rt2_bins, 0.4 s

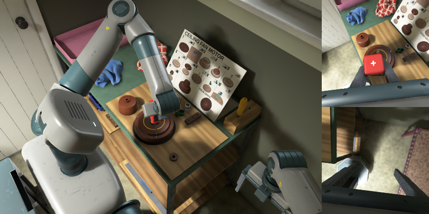R 448 -337 245, 0 0 -100, 0 -100 0, 128. L 437 173 223, 20 53 -82, 94 -35 0, 42. Base. Camera 28 -390 1075, 40 51 -76, 79 -62 0

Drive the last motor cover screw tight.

0 128 128 128 128 128 128 0 129 131 113 128 128 128 191 128 128 128
